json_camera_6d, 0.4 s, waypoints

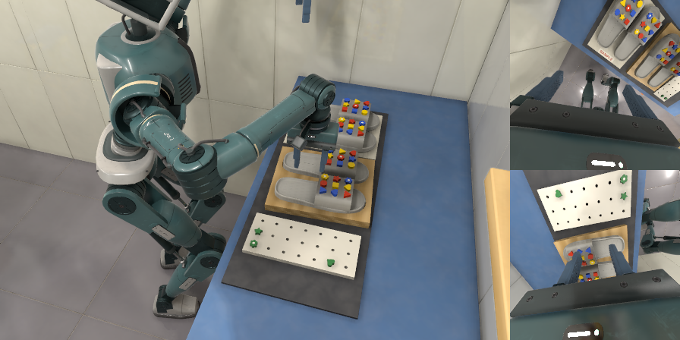R 132 -14 1070, 1 71 70, -97 -16 18, 51. L 142 -480 1323, 1 71 70, 9 70 -71, 110. Base. Camera 971, -1 -71 -70
{"right": {"position": [0.132, -0.014, 1.070], "rotation": [-0.244, 0.682, -0.689, -0.970, -0.163, 0.182], "gripper": 0.051}, "left": {"position": [0.142, -0.480, 1.323], "rotation": [0.996, -0.071, 0.053, 0.087, 0.697, -0.712], "gripper": 0.110}, "base": [0.000, 0.000, 0.000]}

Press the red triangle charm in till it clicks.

{"done": true}
